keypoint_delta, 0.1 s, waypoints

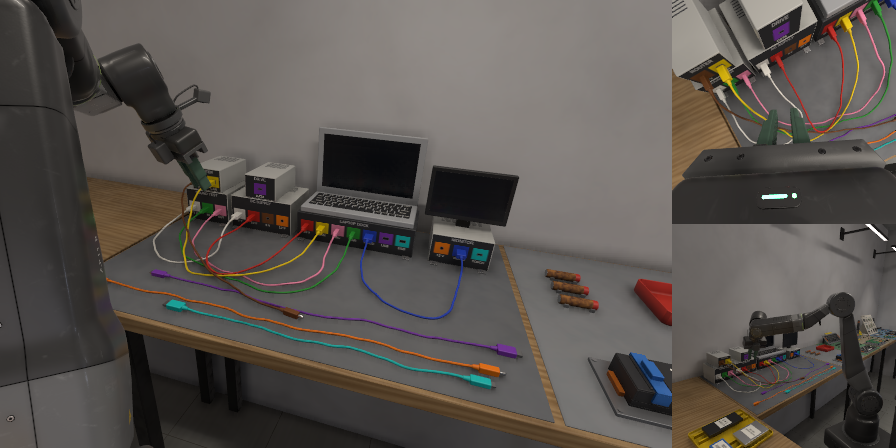R -263 234 706, 27 90 35, 78 1 -63, 18. Base. Camera 392, 2 40 92, 100 -6 0

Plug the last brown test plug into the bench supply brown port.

R536502462523500489511499477 B500500500
